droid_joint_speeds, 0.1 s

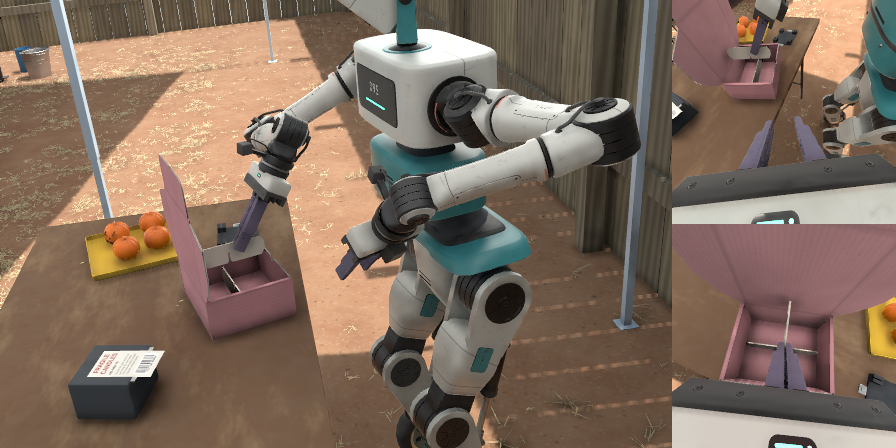R joints 62 13 -71 113 -147 105 76, 474 3 933, 55 4 -84, 8 -100 0, 2. L joints 54 106 -67 125 -45 55 -74, 324 286 974, 18 -67 -72, -97 -26 0, 39. Torso joints 367. Base. Camera 706 1440 1633, -27 -86 -42, -94 34 -9

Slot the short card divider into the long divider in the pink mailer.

[0.05, 0.13, -0.44, -0.07, -0.04, -0.39, 0.26, 0.98, 0.00, 0.00, -0.01, 0.00, 0.00, -0.01, -0.01, 0.69, 0.005, 0.000, 0.000, 0.00]
